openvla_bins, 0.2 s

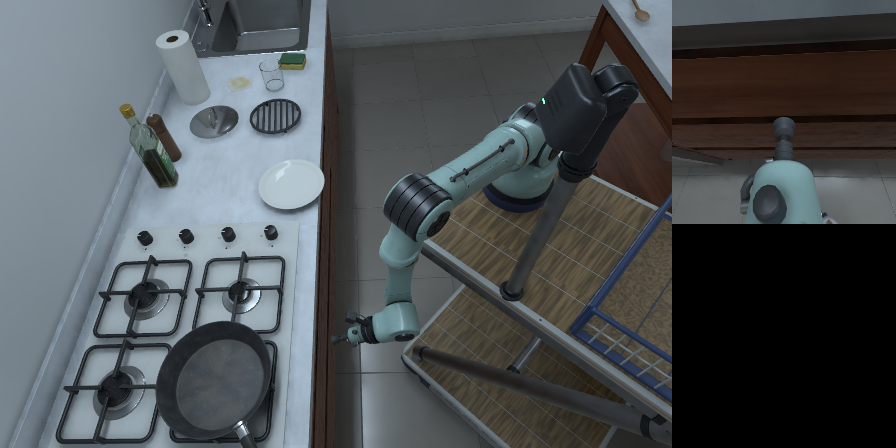R -6 307 1137, -85 33 41, -12 -88 46, 40. Camera 1392, -9 -59 -80

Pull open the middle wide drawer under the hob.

126 160 151 134 114 140 255
